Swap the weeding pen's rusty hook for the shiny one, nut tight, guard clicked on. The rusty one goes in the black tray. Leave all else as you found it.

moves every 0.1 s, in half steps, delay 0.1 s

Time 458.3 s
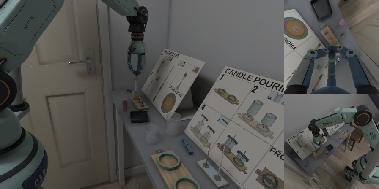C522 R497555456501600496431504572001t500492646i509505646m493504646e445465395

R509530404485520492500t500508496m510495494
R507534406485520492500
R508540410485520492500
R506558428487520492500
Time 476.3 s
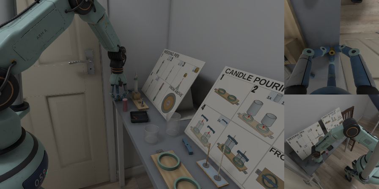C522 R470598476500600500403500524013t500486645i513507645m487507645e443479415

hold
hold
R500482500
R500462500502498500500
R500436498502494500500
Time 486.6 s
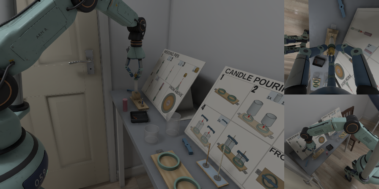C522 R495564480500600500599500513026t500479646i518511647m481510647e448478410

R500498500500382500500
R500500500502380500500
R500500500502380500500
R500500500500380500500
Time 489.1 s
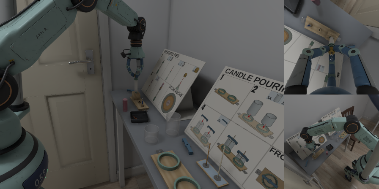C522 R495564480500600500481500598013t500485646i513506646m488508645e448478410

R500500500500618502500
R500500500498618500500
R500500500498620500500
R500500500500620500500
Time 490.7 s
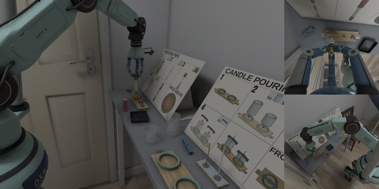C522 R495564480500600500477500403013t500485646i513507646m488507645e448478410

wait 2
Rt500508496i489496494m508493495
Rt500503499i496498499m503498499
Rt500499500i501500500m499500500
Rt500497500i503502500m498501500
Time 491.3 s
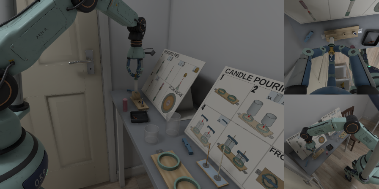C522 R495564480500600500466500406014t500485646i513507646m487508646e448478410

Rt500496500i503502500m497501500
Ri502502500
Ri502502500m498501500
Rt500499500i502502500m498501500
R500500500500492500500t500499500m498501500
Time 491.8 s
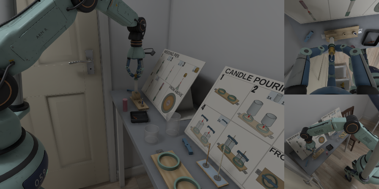C522 R495564480500600500466500406022t500480646i516509646m484509646e448478410

R500500500500450500500t500498501
R500500500502406500500m498501501
R500500500502386500500i501500500
R500500500500380500500
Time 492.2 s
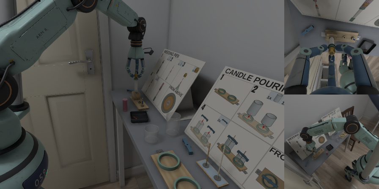C522 R495564480500600500502500400026t500479647i518511646m482510646e448478410

R500500500500380500500
R500500500502382500500
R500500500502382500500
R500500500500382500500
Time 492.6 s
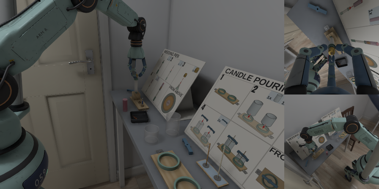C522 R495564480500600500579500439027t500478647i519511646m481511647e448478410

R500500500500380500500
R500500500502380500500
R500500500502380500500
R500500500500382500500
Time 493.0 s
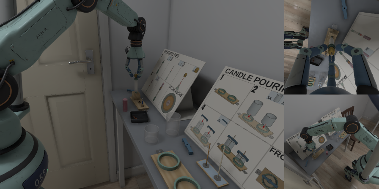C522 R495564480500600500597500524027t500478647i519511646m481511647e448478410

R500500500500382500500
R500500500500382500500
R500498500500380500500
R500500500502380500500
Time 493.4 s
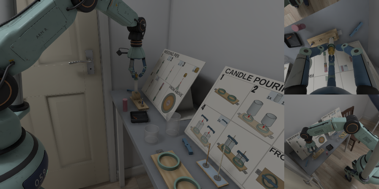C522 R495564480500600500542500591027t500478647i519511646m481511647e448478410

R500500500502380500500
R500500500500380500500
R500500500500382498500
R500500500502382498500
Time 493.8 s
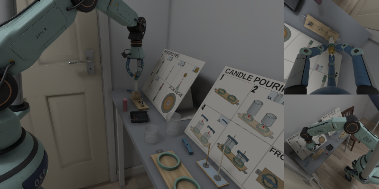C522 R495564480500600500454500589027t500478647i519511646m481511647e448478410

R500498500500382500500
R500500500500390500500t500506500i496498501m505497500
R500502500500432500500
R500500500500476500500t500506500i496498500m505497500
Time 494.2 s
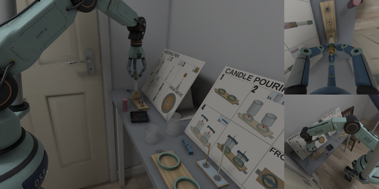C522 R495564480500600500403500522025t500480647i518510647m482510647e448478410

Rt500502499i497498499m503498499
R500500500500508500500t500506497i492495496m508496496
R500500500500550500500t500510495i487492493m513493493
R500500500500596500500t500512494i485492491m515492491
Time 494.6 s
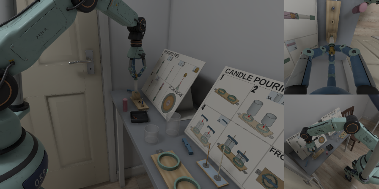C522 R495564480500600500401500514015t500485646i515508647m487508647e448478410

R500500500500616500500i485493492m514492492
R500498500500618500500
R500498498498618500500i485493492
R500500498498618500500
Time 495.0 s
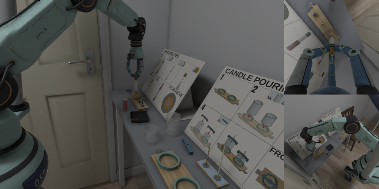C522 R495564480500600500441500580013t500486646i514507646m488507646e448478410

R500500500500620500500
R500500500500620500500
R500500500500618502500
R500500500500620502500
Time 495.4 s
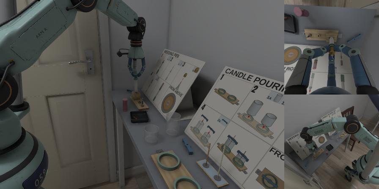C522 R495564480500600500526500597013t500486646i514507646m488507646e448478410

R500500500500620500500
R500500500498620500500
R500500500500618500500
R500502500500620500500
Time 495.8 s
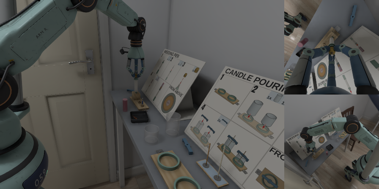C522 R495564480500600500592500540013t500486646i514507646m488507646e448478410

R500500500500618500500
R500500500500618500500
R500500500500620500500
R500500500500620502500
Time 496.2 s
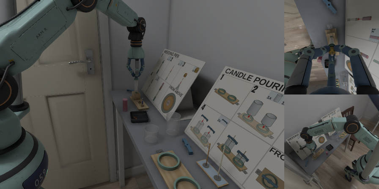C522 R495564480500600500588500453013t500486646i514507646m488507646e448478410

R500500500500618502500
R500500500498618500500t500510495i484494491m513492492
R500500500498618500500
R500500500500610500500
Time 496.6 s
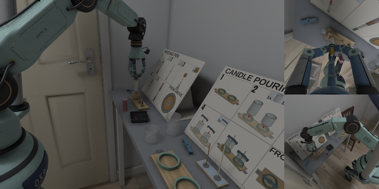C522 R495564480500600500519500402013t500486646i514507646m488507646e448478410

R500500500500570500500
R500500500500526500500i486492492m514493492
hold
hold
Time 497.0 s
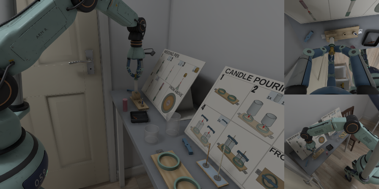C522 R495565480500600500466500406013t500486646i513508646m487506646e448478410

Rt500508497i489494495m511495495
Rt500503499i496498498m504498498
Rt500499500i501501500m499500500
Rt500497500i503502500m497501500
Rt500496500i504502500m496502500
hold
Rt500497500m498502500
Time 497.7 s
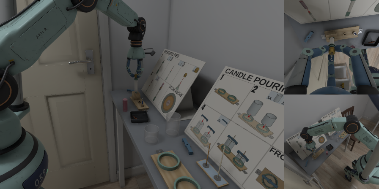C522 R495564480500600500466500406019t500483646i516510646m484508646e448478410

Rt500497500m499502500
R500500500500492500500i501500500m499502500
R500500500500450500500
R500500500500406500500
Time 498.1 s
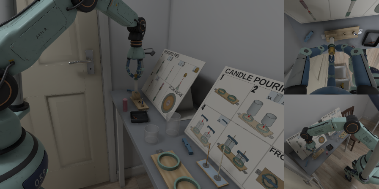C522 R495564480500600500468500405025t500479646i518511646m482510646e448478410

R500500500500386500500
R500500500500382500500
R500500500502380500500
R500500500502380500500
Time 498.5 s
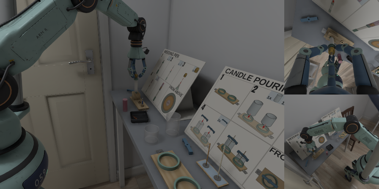C522 R495564480500600499544500410026t500479646i518510646m482511646e448478410

R500500498502380500500
R500500500500380500500
R500500500500382500500
R500500500500380500500
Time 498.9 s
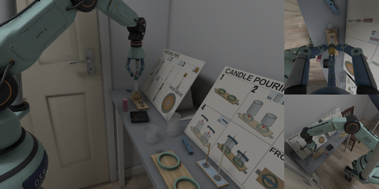C522 R495564480500600500598500479026t500479646i518510646m482511646e448478410

R500500500502382500500
R500500500502382500500
R500500500500380500500
R500500500500380500500
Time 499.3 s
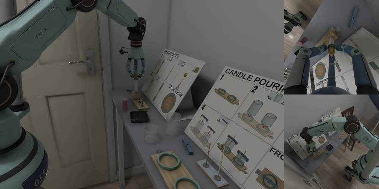C522 R495564480500600500577500563026t500479646i518510646m482511646e448478410

R500500500500380500500
R500498500502380500500
R500500500502380500500
R500500500500380498500
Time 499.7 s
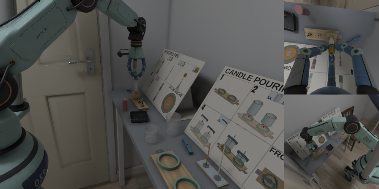C522 R495564480500600500499500600026t500479646i518510646m482511646e448478410

R500500500500380498500
R500500500500380500500
R500500500500382500500
R500500500500388500500t500504500i497498500m504498500
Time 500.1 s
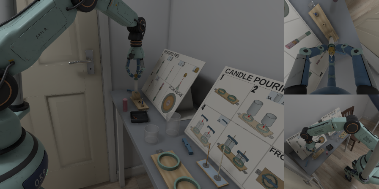C522 R495564480500600500421500561026t500479646i518510646m482511646e448478410

R500500500502430500500
Rt500504500i496498500m504498500
R500500500500496500500t500504500i496498500m504498500
Rt500502499i497498498m504498498
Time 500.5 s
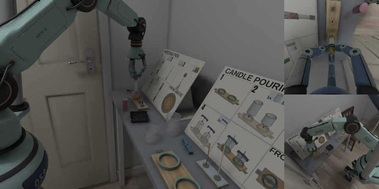C522 R495564480500600500401500512019t500483646i515509646m485509646e448478410

R500500500t500510495i488493493m513492493
Rt500517490i478488485m522487485
Rt500521488i474486482m526485481
R500498500500510500500
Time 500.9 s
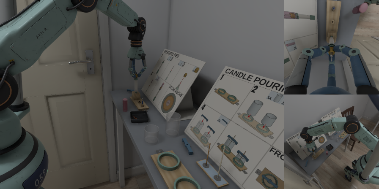C522 R495564480500600500401500512012t500486645i513507645m488507645e448478410

R500498500500550500500
R500500500500594500500
R500500500498614500500
R500500500498620500500
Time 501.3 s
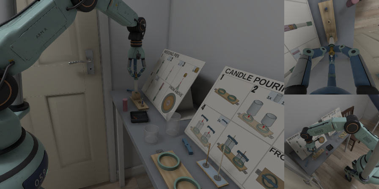C522 R495564480500600500411500546011t500486645i512507645m489508645e448478410

R500502500500618500500
R500500500500618500500
R500500500500620502500
R500500500500620502500
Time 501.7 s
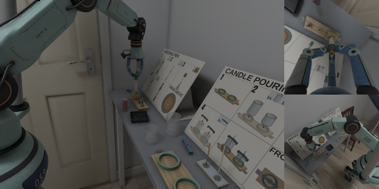C522 R495564480500600500481500598011t500486645i513506645m489508645e448478410

R500500500498618500500m524484482
R500500500498620500500
R500500500500620500500
R500500500500610500500
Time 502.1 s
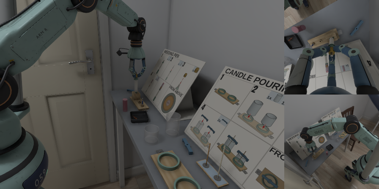C522 R495565480500600500565500576011t500486645i513506645m489507645e448478410

R500500500500568500500
R500500500500526500500
hold
hold
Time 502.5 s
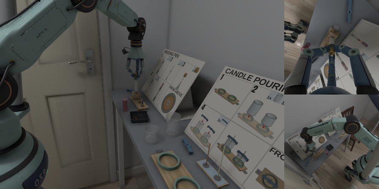C522 R495565480500600500595500533011t500486645i513506645m489507645e448478410

R500500500500544500500
R500500500500588500500
R500500500500604500500
R500500500500604500500
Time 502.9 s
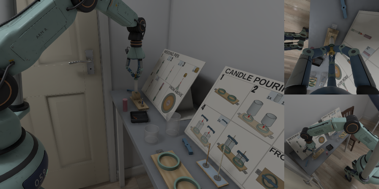C522 R495565480500600500600500500011t500486645i513506645m489507645e448478410

R500500500500604500500i475488483m523483482
R500500500500606500500
R500500500500606500500
R500500500500598500500
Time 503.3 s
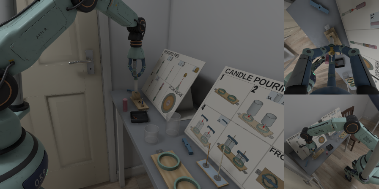C522 R495565480500600500571500430011t500486645i513506645m489507645e448478410

R500500500500562500500
R502500500500522500500
hold
Ri473490482m522482482
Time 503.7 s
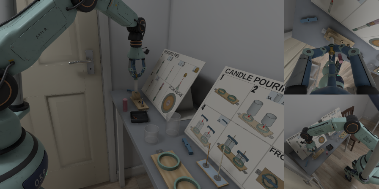C522 R495565480500600500531500405011t500486645i513505645m489508645e448478410

Rt500515492i479492488m517487488
Rt500505498i492497497m506495497
Rt500499500i501500500m499500500
R500500500t500497500i502501500m497501500
Rt500495500i503503500m496502500
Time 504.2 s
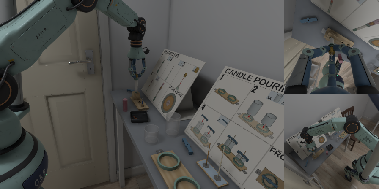C522 R495565480500600500532500405014t500485646i515505646m489509646e448478410

Rt500492500i506506500m491503500
Ri505505501m492503501
Rt500496501m494502501
Ri501502501
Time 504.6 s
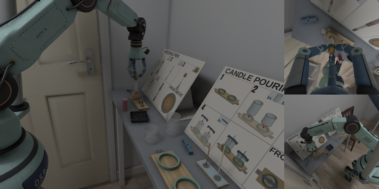C522 R495565480500600500531500405029t500477646i520510646m481512646e448478410

hold
hold
R500474500t500497500i503502500m497501500
R500446498500498502500
R497424492500478502500
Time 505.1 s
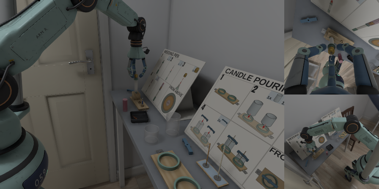C522 R495563480500600500531500405033t500475647i521512647m479513646e448477409

R493418481500456500500
R479446450500444500500
R469482420500442500500
R465504406500442500500
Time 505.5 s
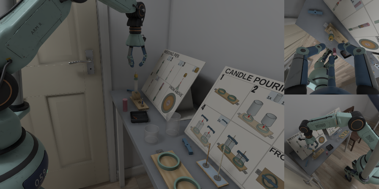C522 R493548474500600500556500417038t500473647i524514647m476513646e444470403

R465514406500440500500
R466536416500440500500
R472558427500442500500
R481578448498446500500
